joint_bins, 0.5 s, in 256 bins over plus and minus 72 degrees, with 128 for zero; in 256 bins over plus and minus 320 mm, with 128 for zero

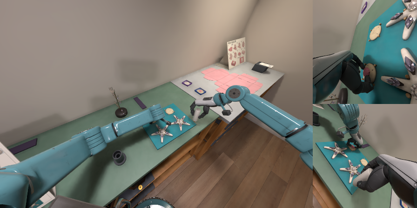R joints 70 36 -65 78 88 -60 -27, 573 -143 115, -6 7 -100, 51 86 3, 21, tips 15 27 124, 21 63 125, 4 63 125. L joints 52 13 -61 80 4 -86 51, 573 123 16, -1 31 -95, -100 -5 0, 14, tips 17 -26 107, 17 -65 107, 6 -44 68. Torso joints 292. Base. Head 10 44. Camera 155 14 571, 71 13 -70, 18 -98 0

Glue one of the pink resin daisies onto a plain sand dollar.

128 128 128 128 128 128 128 16 128 128 128 128 128 128 128 128 128 128 128 128 128 128 128 128 60 128 131 128 127 124 128 128 128 128 128 128 128 128 128 128
